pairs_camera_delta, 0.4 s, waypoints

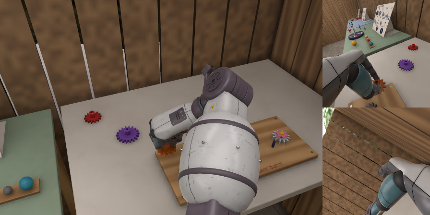R 475 -194 745, -99 -14 6, 13 -66 74, 119, tips 21 -14 152, 30 130 154, 6 130 155. L 14 97 780, -6 57 82, 96 -19 21, 6, tips 21 -39 153, 24 -74 155, 9 -56 79. Camera 667, -2 -79 -62

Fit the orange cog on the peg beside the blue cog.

R: position x=+0 y=+0 z=+0 rotation rx=+0.0 ry=+0.0 rz=-0.1 thumb thumb_x=+0 thumb_y=+0 thumb_z=+0 index index_x=+0 index_y=+0 index_z=+0 middle middle_x=+0 middle_y=+0 middle_z=+0 | L: position x=+149 y=-29 z=+32 rotation rx=+0.5 ry=+11.3 rz=+8.4 grip=-6 thumb thumb_x=+1 thumb_y=-7 thumb_z=-2 index index_x=+2 index_y=+8 index_z=-3 middle middle_x=+0 middle_y=+0 middle_z=+0
